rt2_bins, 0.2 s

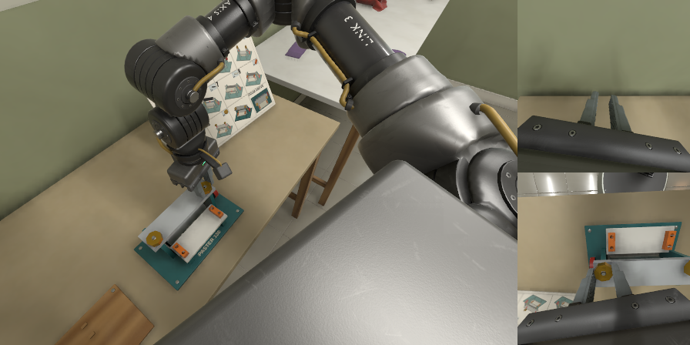R 420 -111 924, 0 -1 -100, -48 88 0, 29. L 616 422 990, 81 7 -58, 9 -100 0, 21. Base. Camera 108 -43 1389, 47 -35 -81, -59 -80 0

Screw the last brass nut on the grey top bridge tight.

0 128 128 128 128 128 128 160 128 128 128 128 128 128 207 128 128 128
